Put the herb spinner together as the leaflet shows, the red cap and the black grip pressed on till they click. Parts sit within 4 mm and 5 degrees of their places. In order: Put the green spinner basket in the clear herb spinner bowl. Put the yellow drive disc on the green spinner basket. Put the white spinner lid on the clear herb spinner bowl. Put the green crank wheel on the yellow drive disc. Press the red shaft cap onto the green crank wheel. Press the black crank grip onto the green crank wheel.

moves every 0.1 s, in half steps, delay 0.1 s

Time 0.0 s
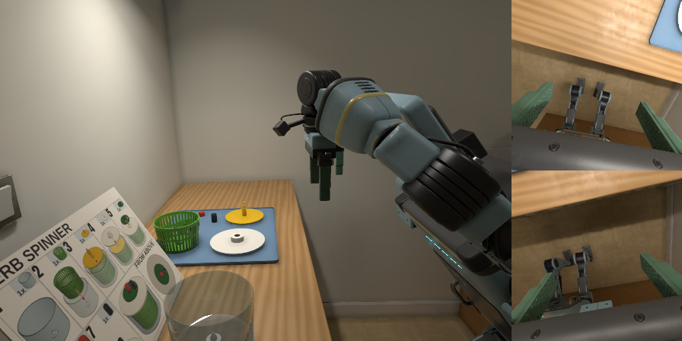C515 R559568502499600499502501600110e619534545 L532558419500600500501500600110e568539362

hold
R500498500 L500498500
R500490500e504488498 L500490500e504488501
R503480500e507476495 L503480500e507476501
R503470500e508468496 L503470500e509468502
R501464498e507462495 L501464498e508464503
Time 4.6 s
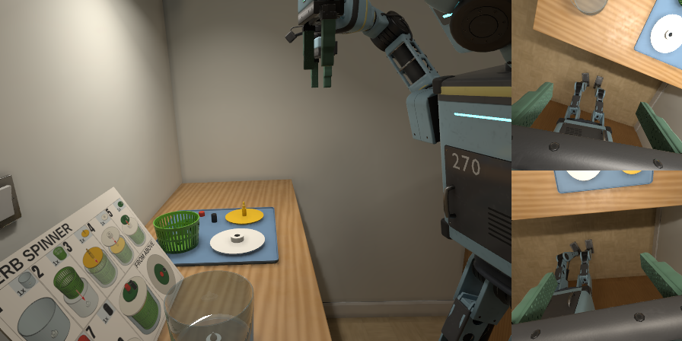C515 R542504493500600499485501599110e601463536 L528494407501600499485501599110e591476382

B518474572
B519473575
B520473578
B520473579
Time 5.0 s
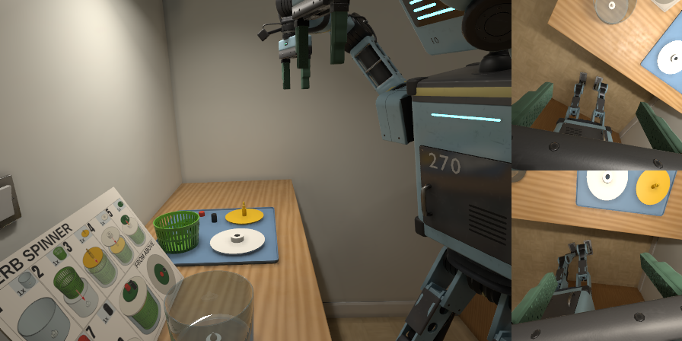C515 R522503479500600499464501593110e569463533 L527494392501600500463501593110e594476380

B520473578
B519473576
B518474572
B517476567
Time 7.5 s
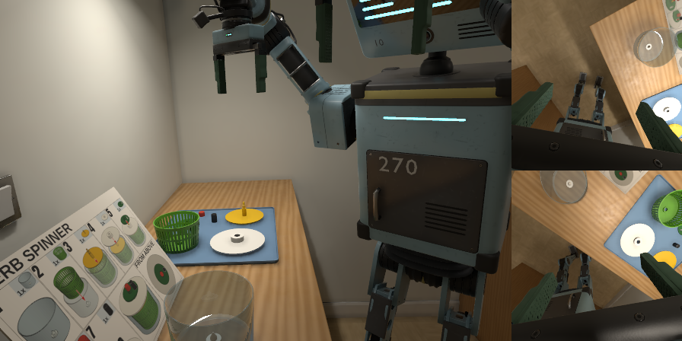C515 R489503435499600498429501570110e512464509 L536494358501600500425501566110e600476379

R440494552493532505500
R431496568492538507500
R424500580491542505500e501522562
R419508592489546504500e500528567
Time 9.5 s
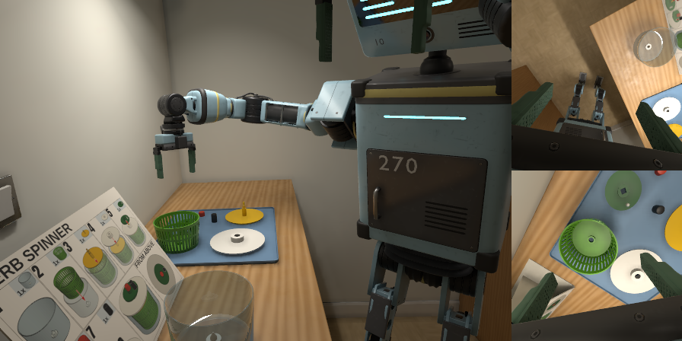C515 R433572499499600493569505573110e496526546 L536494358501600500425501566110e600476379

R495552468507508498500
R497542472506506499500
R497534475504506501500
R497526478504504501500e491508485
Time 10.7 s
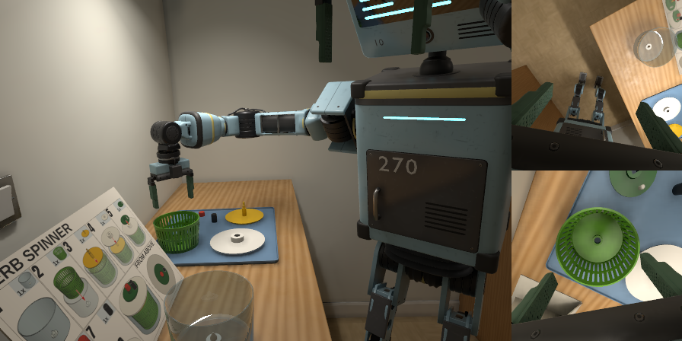C515 R432589490500600501574500567100e491534540 L536494358501600500425501566110e600476379

R499570502499500502460
R499578502500500500469
R500578500
R500578500
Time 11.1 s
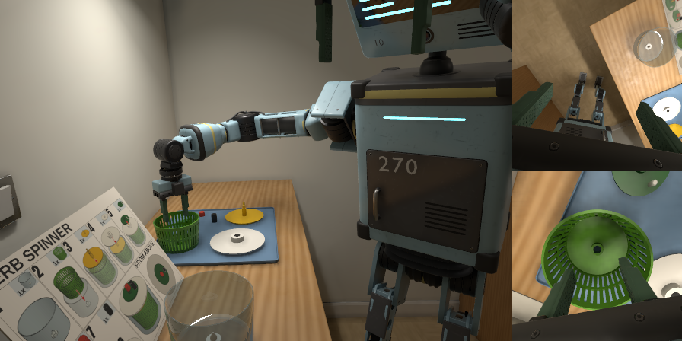C515 R432606490500600501574500567048e491537538 L536494358501600500425501566110e600476379

R500574500
R500560500
R500544500
R500528500
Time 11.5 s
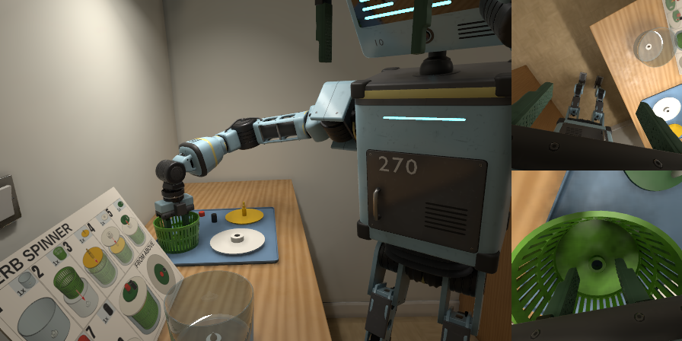C515 R432619490500600501574500567048e490542536 L536494358501600500425501566110e600476379

R500518500
hold
R500504500499500502460
R500504500500500500460
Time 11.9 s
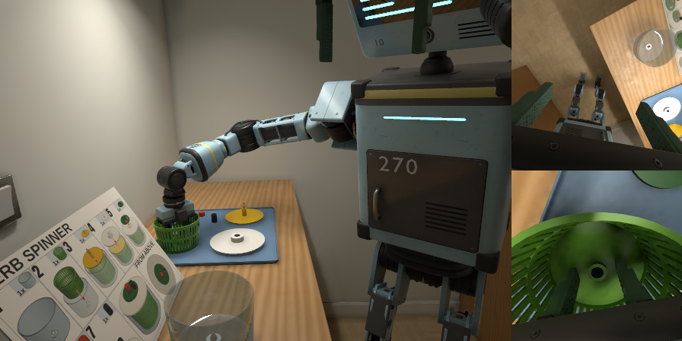C515 R432621490500600500574500567048e490543536 L536494358501600500425501566110e600476379

R500504500500500500460
R498504499500500500466
hold
hold
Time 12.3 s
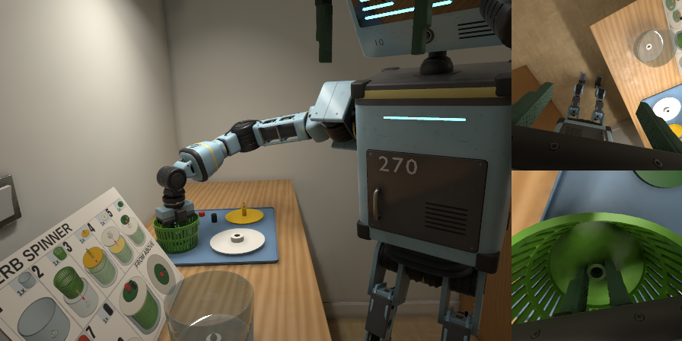C515 R432621490500600500574500567022e490543536 L536494358501600500425501566110e600476379

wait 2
R499488502
R499470502
R500448500
R503438500
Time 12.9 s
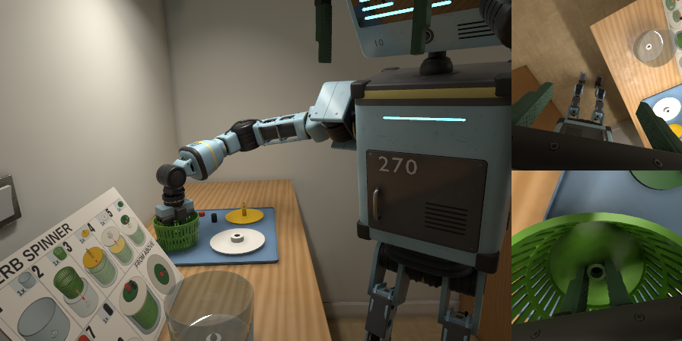C515 R432617490500600500574500567022e491540537 L536494358501600500425501566110e600476379

R502446501
R500462500
R500482500
hold
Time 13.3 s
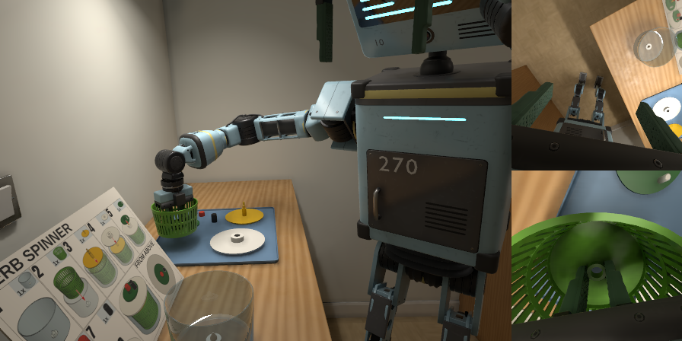C515 R432607490500600500574500567022e491537539 L536494358501600500425501566110e600476379

hold
hold
R512494484
R527488466
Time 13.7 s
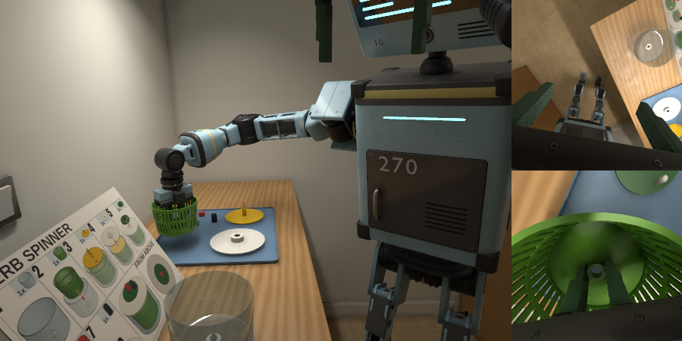C515 R433606489500600500574500567022e491537539 L536494358501600500425501566110e600476379

R544480448
R555474437
R562472429
R564474426
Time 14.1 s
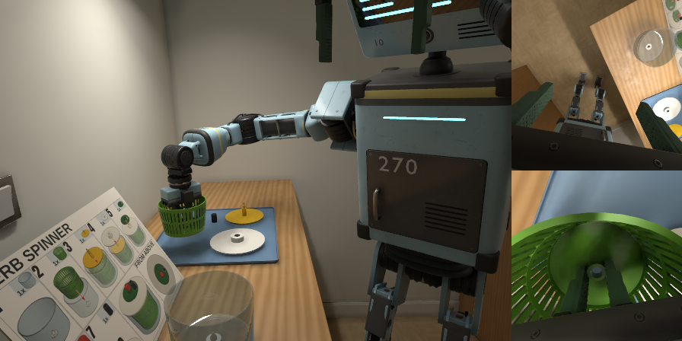C515 R446601474499600500574500567022e491538538 L536494358501600500425501566110e600476379

R565474424
R563472425e484512469
R559474422
R558476418
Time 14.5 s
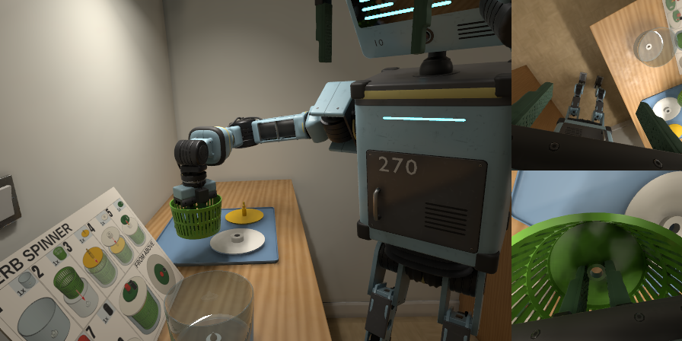C515 R459595457499600500574500567022e487541531 L536494358501600500425501566110e600476379

R551480413
R544484410
R536486406
R530490404
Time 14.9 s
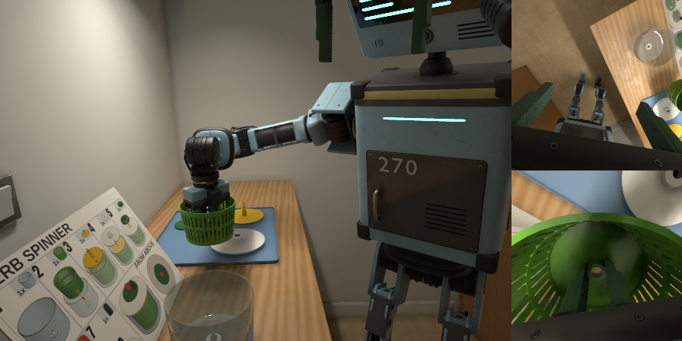C515 R467591439500600500574500567022e483549514 L536494358501600500425501566110e600476379

R524494402
R518498400498500499500
R510500398e500508400
R505502397e506500400
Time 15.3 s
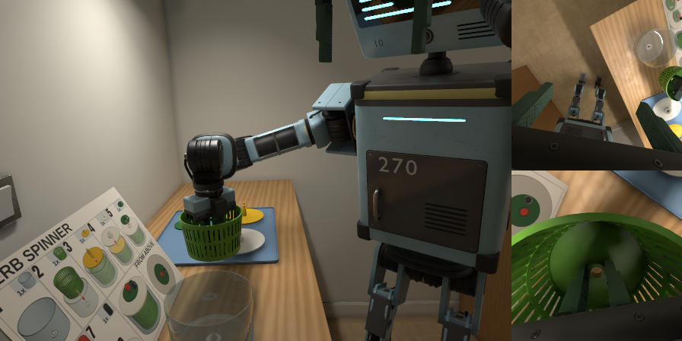C515 R471590415500600500574500567022e481553492 L536494358501600500425501566110e600476379

R503504397
R504506398
R503506400
R502504407 L500500500
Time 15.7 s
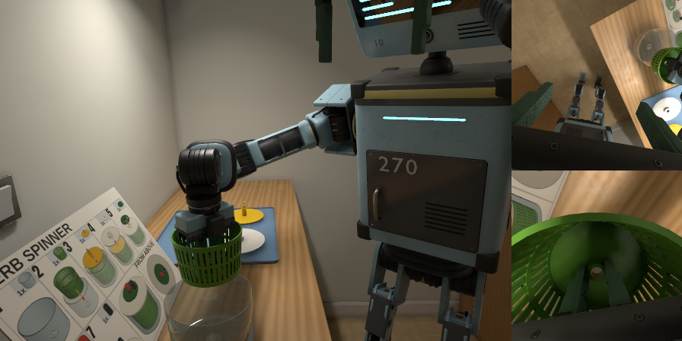C515 R472591395500600501574499567022e485552470 L536494358501600500425501566110e600476379

R502502427
R500502452
R499502476
hold
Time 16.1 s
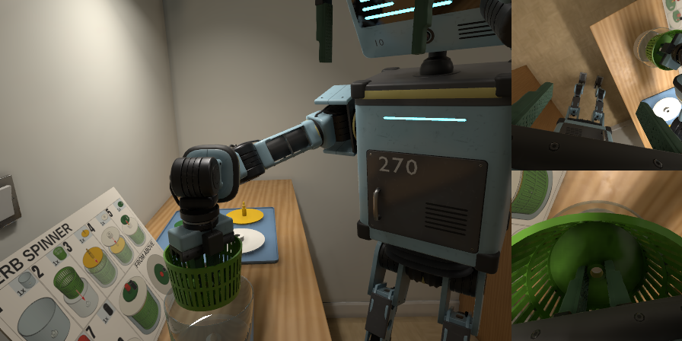C515 R472592383500600500574500567022e489550458 L536494358501600500425501566110e600476379

hold
hold
R502518501
R504538501
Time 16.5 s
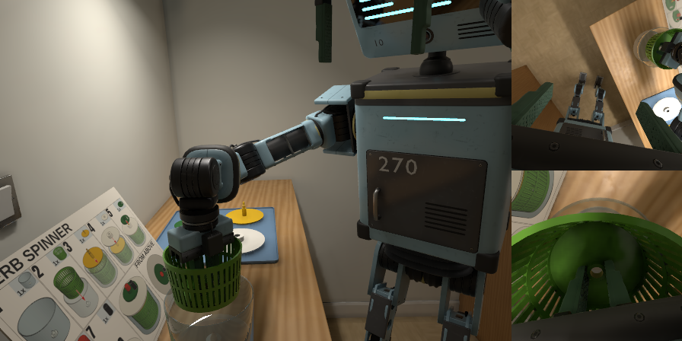C515 R472593384499600500574500567022e489551459 L536494358501600500425501566110e600476379

R504558501
R503568500
R502574501e508526503
R500570500
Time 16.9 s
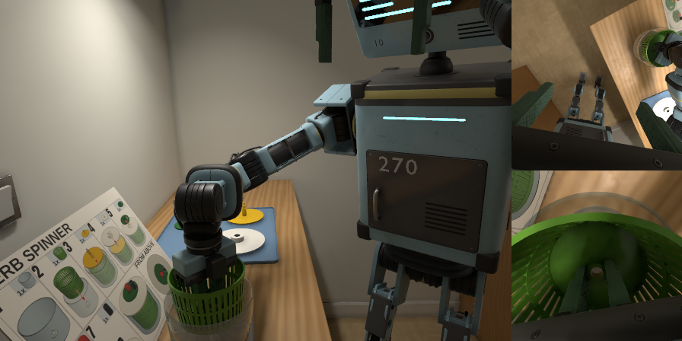C515 R473607384500600500574500567022e491557459 L536494358501600500425501566110e600476379

R500552500
R500536500
R500524500
R502522501
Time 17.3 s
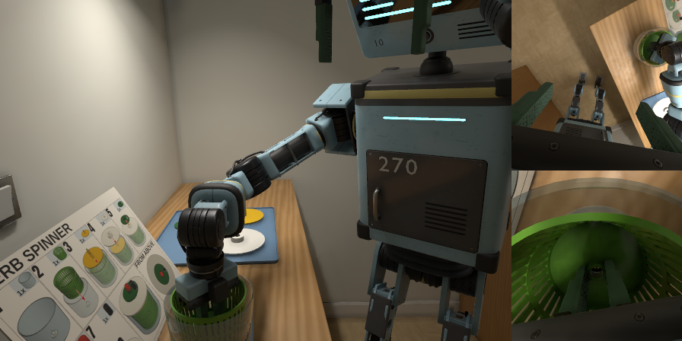C515 R473617384500600500574500567022e493560459 L536494358501600500425501566110e600476379

R500518500
R500516500
R500510500
hold
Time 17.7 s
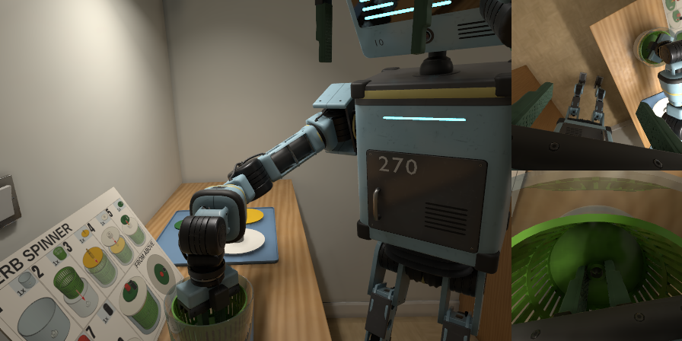C515 R473619384499600500574501567022e493561459 L536494358501600500425501566110e600476379

hold
hold
R500508500500500500517
hold
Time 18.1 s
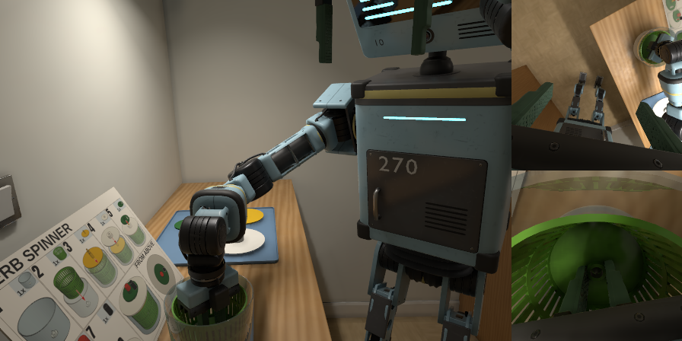C515 R473619384499600500574501567030e493561459 L536494358501600500425501566110e600476379

hold
hold
R502504501
R502484501
R502458501
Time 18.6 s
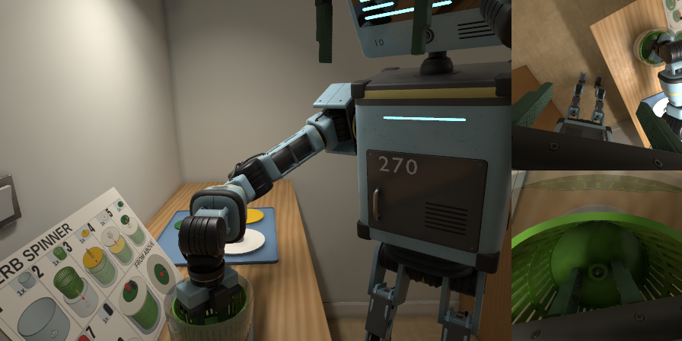C515 R473619384499600500574500567039e493561459 L536494358501600500425501566110e600476379

R497420500
R499400504
R502398520500498500500e475458521
R504410544501496498500e469466542
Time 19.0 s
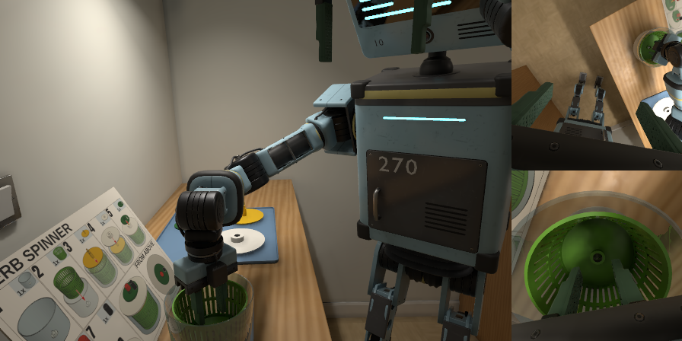C515 R473601384499600500574501567039e489554461 L536494358501600500425501566110e600476379

R503442577501494498500e467486573
R506474599500490500500
R507492613500488500500
R509500614501488498500
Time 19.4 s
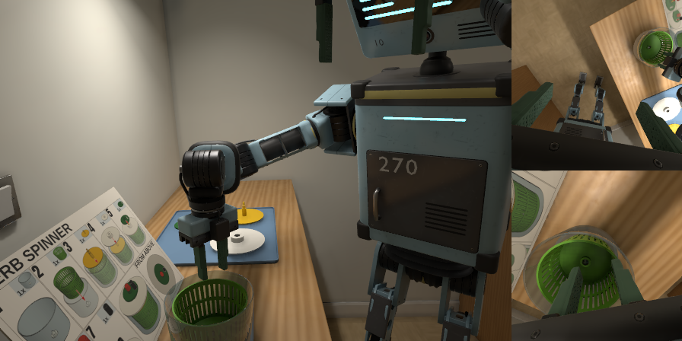C515 R474591402499600499570502571039e483553481 L536494358501600500425501566110e600476379

R507504613501488498500
R508506611501490498500
R507508613501490498500
R507510613501488498500
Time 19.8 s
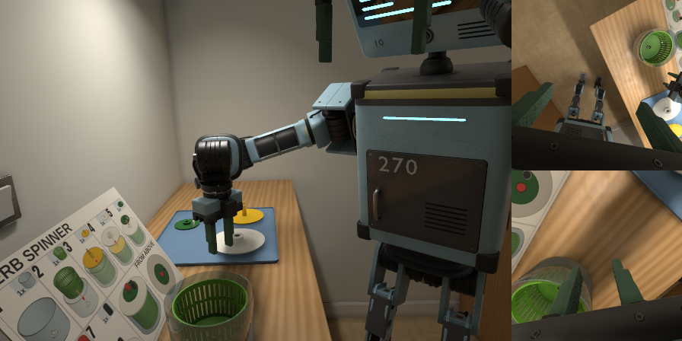C515 R476591426499600499564501577039e482552506 L536494358501600500425501566110e600476379

R508512611501488498500
R508512611503490500500
R507510610503490500500
R507510610501488498500
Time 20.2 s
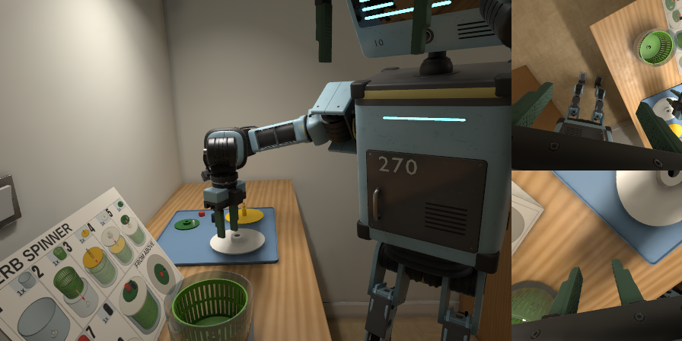C515 R478594451499600500557501582039e487542531 L536494358501600500425501566110e600476379

R507510610501488498500
R508508609500490500500
R508508609500490500500e564402577
R508510609501490498500e569408565
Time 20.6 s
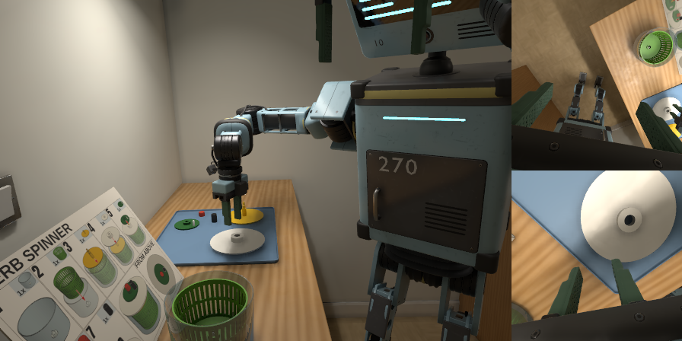C515 R480596478499600500549501587039e500522550 L536494358501600500425501566110e600476379

R507510610501490498500e571416552
R507512610501488498500e573422543
R505508609498488499500e574432536
R507508610500490500500
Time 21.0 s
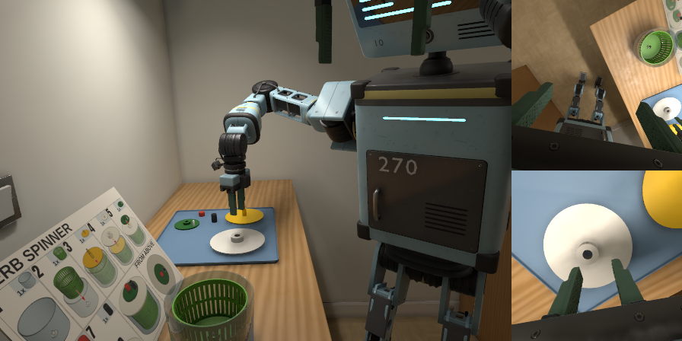C515 R481598502500600500542500591039e516505560 L536494358501600500425501566110e600476379

R507508610500490500500
R507510610501490498500
R505510606500490500500
R504510601500490500500
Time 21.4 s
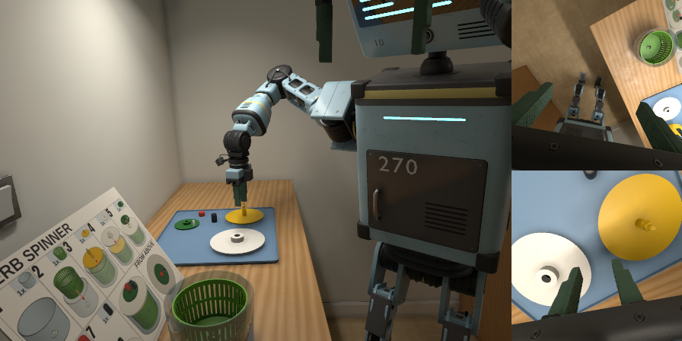C515 R483600523500600500536500593039e529496564 L536494358501600500425501566110e600476379

R505506581502492501500
R504504557503494500500
R500502528501496498500
hold
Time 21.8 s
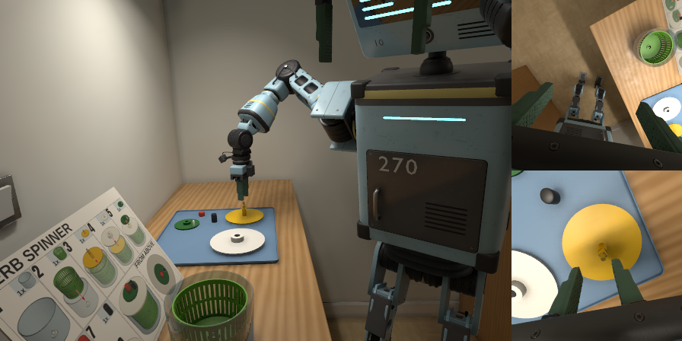C515 R484602539500600500531500595039e535495566 L536494358501600500425501566110e600476379

R500500500
hold
R500502500
R499514502500490500500
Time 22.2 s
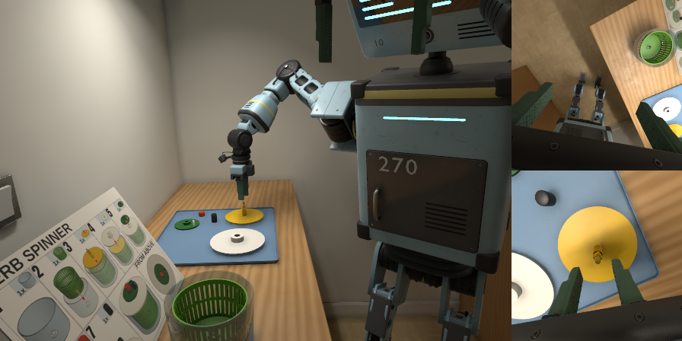C515 R484602539500600500530500596039e535495566 L536494358501600500425501566110e600476379

R498532503500484500500e488520506
R498550503500488500500
R499562502
R500556500
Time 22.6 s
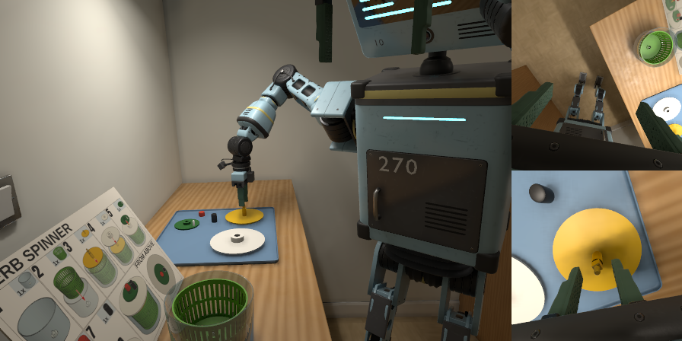C515 R483612540500600500522500597039e529500566 L536494358501600500425501566110e600476379

R500540500
R500524500
R500514500
R502508501
